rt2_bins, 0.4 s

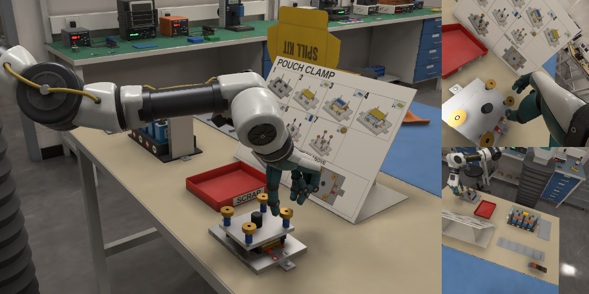R 543 -566 92, 0 0 -100, 98 18 0, 48, tips 15 16 125, 23 80 126, 6 78 125, -10 40 67, -21 40 60. Base. Camera 48 -1098 514, 50 77 -40, 83 -55 -1

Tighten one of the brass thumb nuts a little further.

0 128 127 123 128 128 126 171 129 137 127 128 124 127 128 120 127 128 128 126 128 128 126 128 128 128
